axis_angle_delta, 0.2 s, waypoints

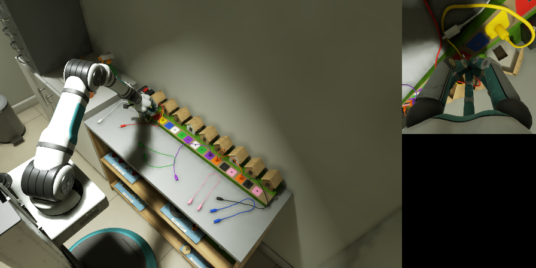R 705 287 74, 53 -10 -85, 83 -14 53, 11, tips 0 -13 147, 13 -4 147, 8 11 147, -8 11 147, -13 -4 147. Base. Camera 17 -603 1203, 51 39 -77, 66 -75 6

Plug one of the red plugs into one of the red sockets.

position: 0.0 0.0 0.2; rotation: 0.85 -0.53 0.00 0.4; gripper: 0.0; thumb: 0.0 0.0 0.0; index: 0.0 0.0 0.0; middle: -0.9 -0.1 -0.3; ring: 0.8 -0.2 -0.4; little: 0.0 0.0 0.0
base: 0.0 0.0 0.0
